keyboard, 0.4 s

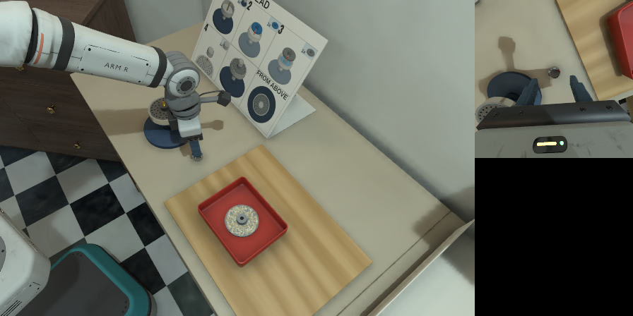R -103 637 474, 5 100 1, 21 0 -98, 60. Camera 709, 1 83 55, 100 -1 0

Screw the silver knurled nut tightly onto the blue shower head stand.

> f15 s1 j2
